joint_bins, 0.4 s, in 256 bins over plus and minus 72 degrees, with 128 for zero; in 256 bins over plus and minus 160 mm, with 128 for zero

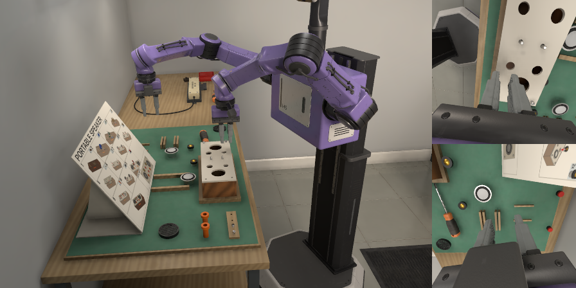R joints 117 37 67 71 -32 -112 -14, 598 -259 203, 0 0 -100, 99 -17 0, 36. L joints 136 6 59 105 -25 -73 -16, 386 -35 137, 0 0 -100, 94 -34 0, 18. Torso joints 689. Base. Camera 871 1084 732, -33 -83 -45, -92 39 -4

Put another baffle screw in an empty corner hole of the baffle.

128 128 128 128 128 128 128 99 129 156 114 135 118 122 111 49 128 128 128 128
